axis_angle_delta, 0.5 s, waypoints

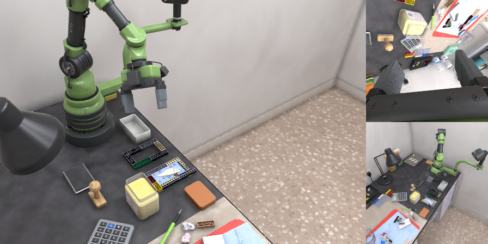R 291 70 259, 56 -22 -80, 73 58 35, 89. Camera 933 -290 807, -62 47 -63, 59 81 2

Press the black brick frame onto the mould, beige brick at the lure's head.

position: -5.6 -0.5 -7.3; rotation: 0.39 0.37 -0.85 47.9
